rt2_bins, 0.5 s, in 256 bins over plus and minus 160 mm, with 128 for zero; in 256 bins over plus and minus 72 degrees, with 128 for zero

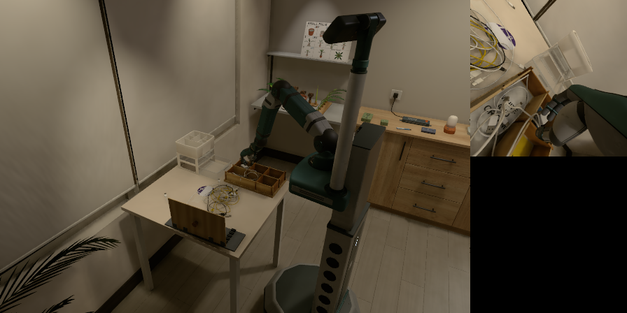R 581 -184 111, -4 -29 -96, 100 5 -6, 23, tips 15 28 124, 24 66 126, 6 66 125. Base. Camera -329 1239 1151, 50 -70 -51, -82 -58 0

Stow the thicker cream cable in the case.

0 128 126 116 128 128 128 194 128 128 128 128 128 128 128 128 128 128 128 128
